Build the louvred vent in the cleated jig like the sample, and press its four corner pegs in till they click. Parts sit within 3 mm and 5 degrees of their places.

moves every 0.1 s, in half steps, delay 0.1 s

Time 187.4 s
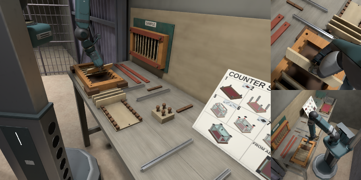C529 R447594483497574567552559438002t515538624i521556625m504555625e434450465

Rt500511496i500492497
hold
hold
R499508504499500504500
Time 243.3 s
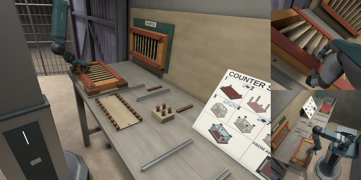C529 R414611490496599511584497554016t517525607i518568608m506545562e404472475

R500498500501502502500
hold
hold
R501502497500502500500
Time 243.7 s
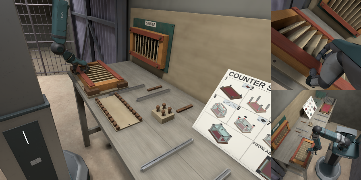C529 R414611490496599511585497553016t517525607i518568608m506545562e404472475

hold
R500502500
R500500500500500500500
hold
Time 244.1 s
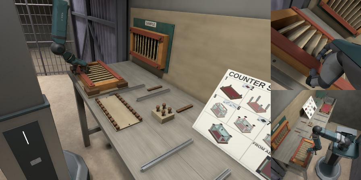C529 R414611490496599512585497552016t517525607i518568608m506545562e404473475

R500502500t500502499i500496499
Rt500501500i500499500
Rt500499500i500501500
Rt500496500i500503500
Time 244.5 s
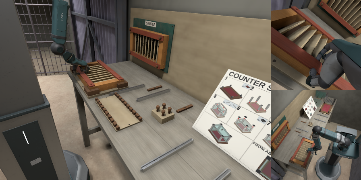C529 R414611490496599512585497552017t517525607i518568608m506545562e404473475

Rt500494501i500505500
Rt498492500i499509499m500499505
Rt499496499i499506499m500498507
Rm500499508
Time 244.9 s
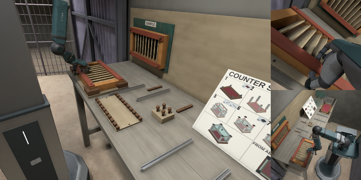C529 R414611490496599512585497552027t516518607i517575608m506544565e404473475

R500496500m500500506
R500478500m500500505
R500456500
R500434500
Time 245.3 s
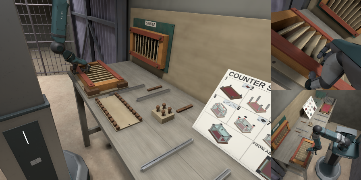C529 R414608490496599512585497552027t516518606i517577607m506544573e403471474

R500424500
R500434500
R500454500
R500476500
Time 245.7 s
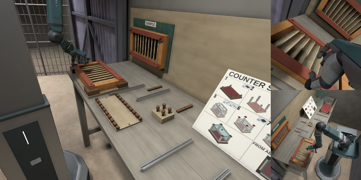C529 R414594490496599512585497552027t516518606i517577607m506544574e398456470

hold
hold
R501500502
hold
Rt501498504i500503506m500500504
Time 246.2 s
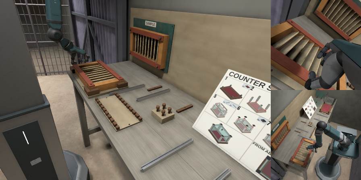C529 R414592490496599512585497552027t516518606i517577607m506544574e396453468

Rt503491513i501512515m499505523
Rt500481517i504522516m499528544
Rt498476512i505522509m500552543
Rt498481504i505511503m501555526
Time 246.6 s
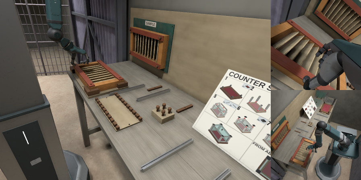C529 R414592490496599512585497552058t518503622i519596624m505558610e396453468

Rt499489500i504503501m502537507
Rt499495499i503503500m501517500
hold
hold
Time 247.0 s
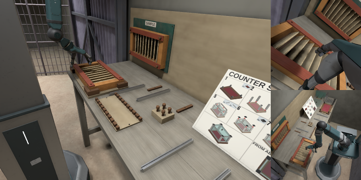C529 R414592490496599512585497552096t515488623i524604625m506606625e396453468

R517500508t500505501i500493501m500494500
R538502518499500498500t500511501i500484501m500488500
R562504528497502499500t500514501m500488500
R581504535497502499500t500513500i500489500m500488500
